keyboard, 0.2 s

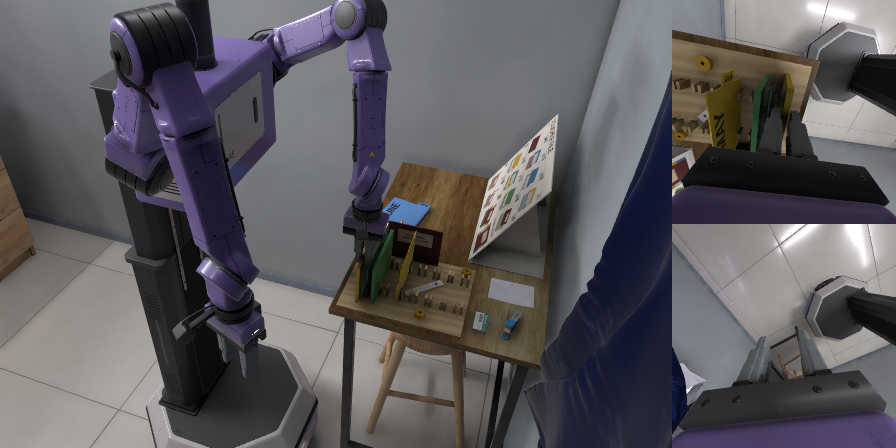R -155 791 644, 0 100 0, -77 0 64, 40. L 78 871 1019, -1 100 1, -94 -1 33, 13. Base. Camera 992, 1 61 80, 100 -1 0

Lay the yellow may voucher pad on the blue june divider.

L> f1
